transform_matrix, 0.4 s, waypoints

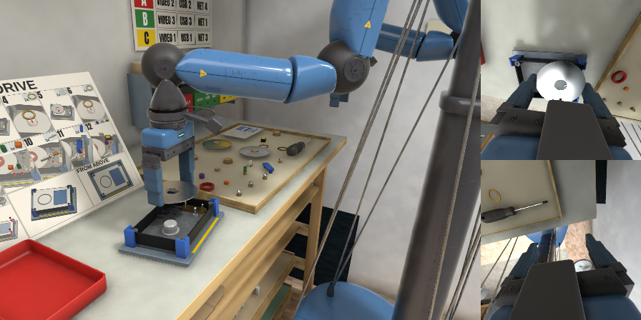R 220 -226 153, 0 0 -100, -6 -100 0, 94. L 360 457 81, 0 -1 -100, 9 -100 1, 91. Base. Camera -31 899 360, 45 -82 -36, -87 -49 2
right matrix: 0.998 -0.057 -0.001 0.220 -0.057 -0.998 -0.003 -0.226 -0.001 0.003 -1.000 0.153; gripper: 0.094
left matrix: 0.996 0.089 0.004 0.360 0.089 -0.996 -0.007 0.457 0.004 0.007 -1.000 0.081; gripper: 0.091
base: 0.000 0.000 0.000

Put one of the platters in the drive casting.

right matrix: 0.998 -0.057 -0.001 0.220 -0.057 -0.998 -0.003 -0.226 -0.001 0.003 -1.000 0.152
left matrix: 0.977 0.215 -0.001 0.334 0.215 -0.977 -0.004 0.499 -0.002 0.004 -1.000 0.073; gripper: 0.079
base: 0.000 0.000 -0.001
